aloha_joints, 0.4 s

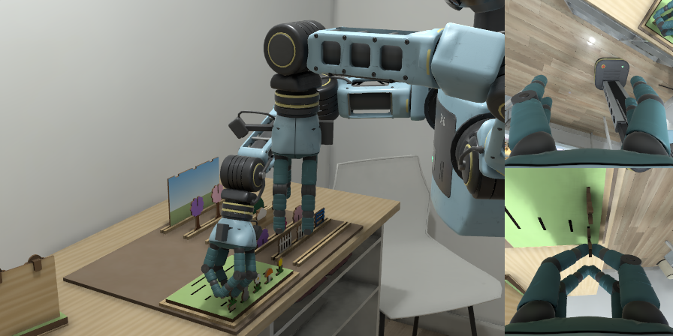R joints 89 15 -108 84 -87 50 93, 502 58 72, 11 36 -93, -90 42 6, 0, tips 19 -5 130, 19 8 130, -19 5 130, -19 -5 130. L joints 0 124 20 118 -51 89 -56, 363 306 335, 0 0 -100, 0 -100 0, 112, tips 19 66 131, 19 -66 131, -19 -66 131, -19 66 131. Torso joints 742. Base. Camera 324 1222 676, 10 -95 -30, -99 -11 -1
[0.006, 2.168, 0.348, 2.063, -0.887, 1.557, -0.976, 1.00, 0.019, 0.066, 0.131, 0.019, -0.066, 0.131, -0.019, -0.066, 0.131, -0.019, 0.066, 0.131, 1.559, 0.264, -1.878, 1.459, -1.511, 0.872, 1.623, 0.00, 0.019, -0.005, 0.130, 0.019, 0.008, 0.130, -0.019, 0.005, 0.130, -0.019, -0.005, 0.130, 0.742, 0.000, 0.000, 0.000]

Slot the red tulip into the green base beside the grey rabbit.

[0.004, 2.168, 0.347, 2.064, -0.888, 1.555, -0.976, 1.00, 0.019, 0.066, 0.131, 0.019, -0.066, 0.131, -0.019, -0.066, 0.131, -0.019, 0.066, 0.131, 1.557, 0.259, -1.889, 1.453, -1.510, 0.860, 1.622, 0.00, 0.019, 0.018, 0.116, 0.019, -0.027, 0.101, -0.019, -0.029, 0.102, -0.019, 0.029, 0.102, 0.743, 0.000, 0.000, 0.000]
